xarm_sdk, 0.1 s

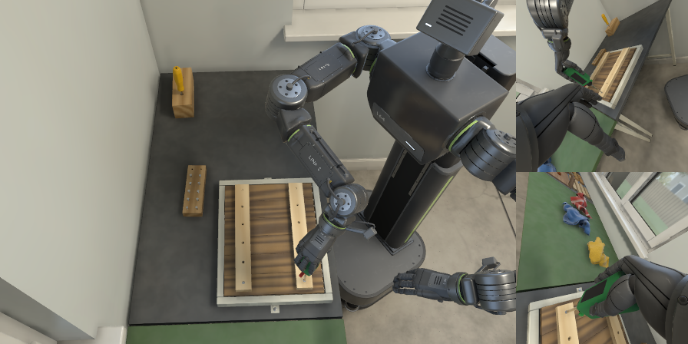R 496 158 1003, 4 -1 -100, 97 24 4, 36, tips 7 12 106, 21 60 109, 2 62 109, -14 62 105, -27 46 93. L 330 342 1018, 0 0 -100, -50 87 -1, 81, tips 13 10 103, 18 -89 104, 3 -90 105, -11 -90 102, -24 -88 86. Base. Camera 808 406 1993, -29 -46 -84, -85 53 0
right.set_servo_cartesian([496.2, 157.9, 1003.2, 177.8, 0.9, 104.0])
right.set_gripper_position(380)
right.move_thumb(6.7, 12.0, 105.7)
right.move_index(20.6, 59.5, 108.7)
right.move_middle(1.7, 61.6, 109.4)
right.move_ring(-14.1, 61.8, 104.9)
right.move_little(-27.1, 45.6, 93.1)
left.set_servo_cartesian([330.1, 342.2, 1017.9, -179.7, 0.0, -150.1])
left.set_gripper_position(850)
left.move_thumb(12.7, 10.4, 103.3)
left.move_index(17.7, -89.1, 104.2)
left.move_middle(3.3, -89.5, 105.2)
left.move_ring(-10.5, -90.1, 102.1)
left.move_little(-23.7, -87.9, 85.7)
base.move(0.0, 0.0, 0.0)

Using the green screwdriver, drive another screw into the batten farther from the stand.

right.set_servo_cartesian([496.7, 156.8, 992.1, 178.3, 0.9, 103.4])
right.set_gripper_position(225)
right.move_thumb(7.9, 32.3, 102.8)
right.move_index(19.8, 56.8, 108.9)
right.move_middle(2.6, 53.4, 107.7)
right.move_ring(-12.1, 49.8, 102.3)
right.move_little(-23.8, 44.5, 92.8)
left.set_servo_cartesian([331.2, 342.4, 1017.6, -179.7, -0.1, -150.1])
base.move(0.0, 0.2, 0.0)
